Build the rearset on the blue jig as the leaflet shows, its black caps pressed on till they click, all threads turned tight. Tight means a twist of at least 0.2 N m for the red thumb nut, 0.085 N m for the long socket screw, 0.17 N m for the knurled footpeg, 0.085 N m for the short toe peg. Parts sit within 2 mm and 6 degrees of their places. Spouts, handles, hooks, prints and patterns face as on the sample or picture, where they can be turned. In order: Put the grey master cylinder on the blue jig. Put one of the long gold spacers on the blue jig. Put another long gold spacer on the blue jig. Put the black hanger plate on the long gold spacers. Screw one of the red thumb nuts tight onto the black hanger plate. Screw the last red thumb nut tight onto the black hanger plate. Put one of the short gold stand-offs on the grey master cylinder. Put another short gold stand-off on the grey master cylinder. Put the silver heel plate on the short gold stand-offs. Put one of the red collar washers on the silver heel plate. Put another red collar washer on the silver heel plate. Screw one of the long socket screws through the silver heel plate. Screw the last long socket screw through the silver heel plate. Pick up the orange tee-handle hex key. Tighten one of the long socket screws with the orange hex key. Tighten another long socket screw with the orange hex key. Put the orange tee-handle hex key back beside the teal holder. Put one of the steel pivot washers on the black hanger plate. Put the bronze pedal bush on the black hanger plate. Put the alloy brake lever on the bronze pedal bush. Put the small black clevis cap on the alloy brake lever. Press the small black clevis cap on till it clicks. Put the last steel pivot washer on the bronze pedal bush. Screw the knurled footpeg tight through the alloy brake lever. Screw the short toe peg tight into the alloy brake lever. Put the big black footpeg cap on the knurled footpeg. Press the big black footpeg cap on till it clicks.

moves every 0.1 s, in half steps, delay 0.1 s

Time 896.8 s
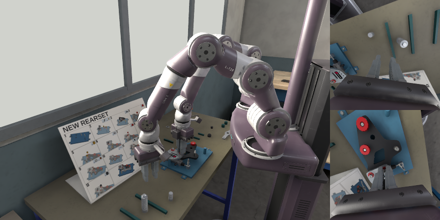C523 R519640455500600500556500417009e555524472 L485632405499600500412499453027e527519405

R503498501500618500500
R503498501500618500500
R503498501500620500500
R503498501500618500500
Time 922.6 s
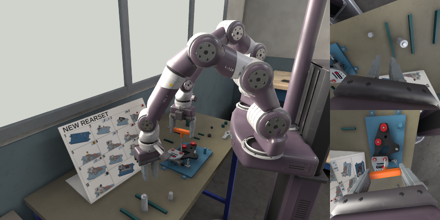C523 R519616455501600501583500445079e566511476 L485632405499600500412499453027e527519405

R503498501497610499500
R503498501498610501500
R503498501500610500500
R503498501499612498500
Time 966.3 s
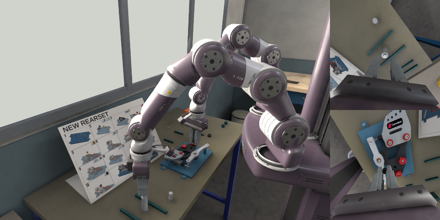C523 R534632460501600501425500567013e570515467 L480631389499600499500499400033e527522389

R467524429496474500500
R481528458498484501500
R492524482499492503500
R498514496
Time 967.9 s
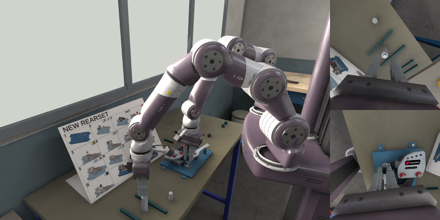C523 R526641444500600500413500550013e562524458 L480631389499600499500499400033e527522389

hold
R503500501
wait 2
R503500501500500500510
R503500501500500500509
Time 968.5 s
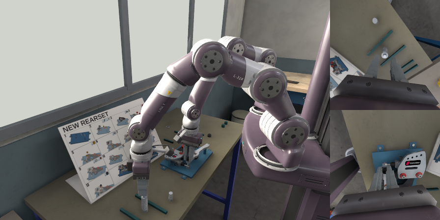C523 R526641444500600500413500550013e562525458 L480631389499600499500499400033e527522389

hold
hold
R503496501
R503488501
R503482501
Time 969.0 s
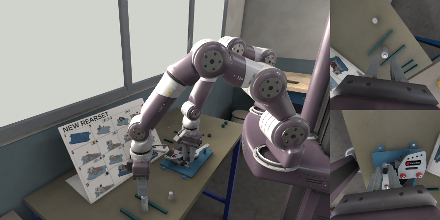C523 R526641444500600500413500550022e562525457 L480631389499600499500499400033e527522389

R503482501
R501486502
R500492500
hold
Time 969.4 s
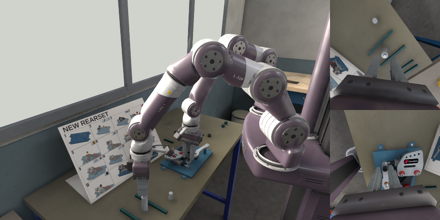C523 R526638444500600500413500550022e563523458 L480631389499600499500499400033e527522389

hold
R503498503500500500478
hold
R503498501
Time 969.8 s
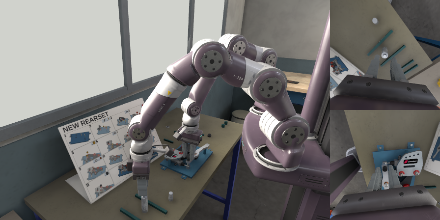C523 R526638444500600500413500550014e564523458 L480631389499600499500499400033e527522389

hold
R503500501
R503504501
R503506501
R503506501
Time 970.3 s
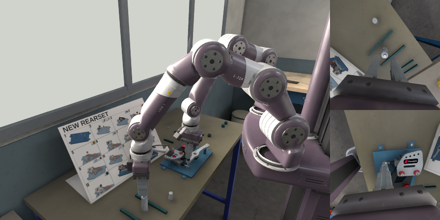C523 R526638444500600500413500550000e563523458 L480631389499600499500499400033e527522389

R503508501
R503512501
R503516501
R503518501
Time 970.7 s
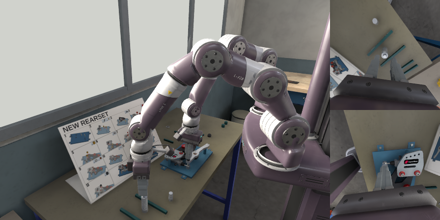C523 R526639444500600500413500550000e563523458 L481631389499600499500499400033e527522389

R503520501
R503520501
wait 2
R503512501
R503506501
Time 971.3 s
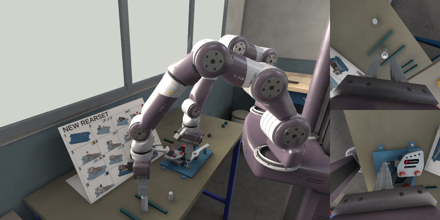C523 R526639444500600500413500550000e563524458 L481631389499600499500499400033e527522390

R503500501
R503496501500500500522
R503494501
hold
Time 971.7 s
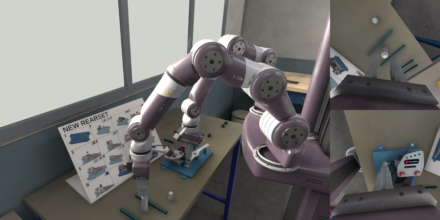C523 R526639444501600500413500550009e563523458 L480631389499600499500499400033e527522389

hold
hold
R501504502
R501510502
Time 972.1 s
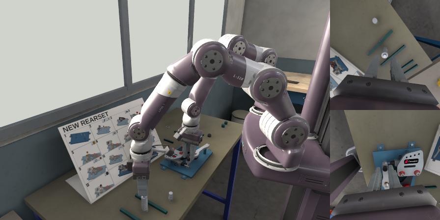C523 R526638444500600500413500550022e563523458 L480631389499600499500499400033e528522389

R503514501
R503512501
hold
hold
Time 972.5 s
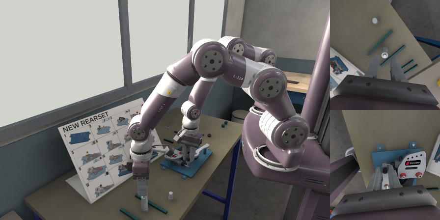C523 R526641444501600500413500550022e562525457 L480631389499600499500499400033e527522389

R503498501500500500478
hold
hold
hold
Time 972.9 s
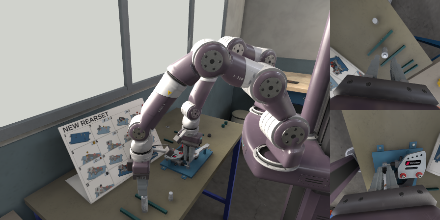C523 R526641444501600500413500550013e562525457 L480631389499600499500499400033e527522389

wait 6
R503498501
hold
hold
R503498503498500501510
hold
hold
hold
hold
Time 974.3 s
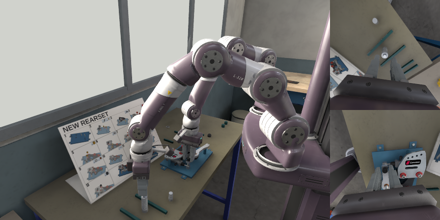C523 R526641444500600500413500550023e562525458 L480631389499600499500499400033e527522389

hold
R503484501
R501468506
R495460533500508500500
R490464564500516500503
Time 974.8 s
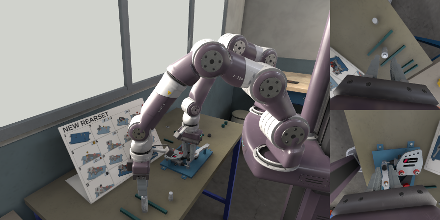C523 R526637445500600500414500550023e564523459 L480631389499600499500499400033e527522389

R484478593500522500500
R481494612502526499503
R480502619502528499500
R480506619500530500500
